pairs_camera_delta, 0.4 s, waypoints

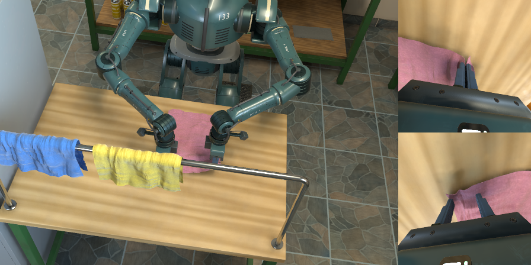R -126 104 1676, -6 61 79, 11 -78 62, 51. L 58 99 1664, -7 64 77, -11 76 -64, 2. Base. Camera 2210, 7 -61 -79

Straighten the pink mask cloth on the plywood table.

R: position x=+0 y=+1 z=+4 rotation rx=-0.1 ry=+0.0 rz=+0.0 grip=-7 | L: position x=-1 y=-1 z=+1 rotation rx=+0.3 ry=+0.3 rz=+0.1 grip=+3 | base forward=+0 left=+0 turn_left=+0.0
